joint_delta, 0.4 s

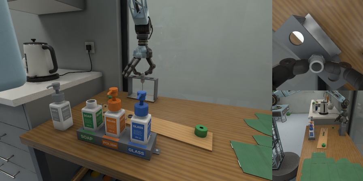R joints -4 65 1 60 -1 54 -126, 932 59 161, 0 0 -100, -64 77 0, 25, tips 0 -27 158, 30 115 165, 0 21 160, -30 115 165. Torso joints 643. Base. Camera 130 -193 339, 89 33 -32, 35 -94 0

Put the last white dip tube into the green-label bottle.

R498431497509504561498485t500506497i500488508m500489495r500487509 B500500500
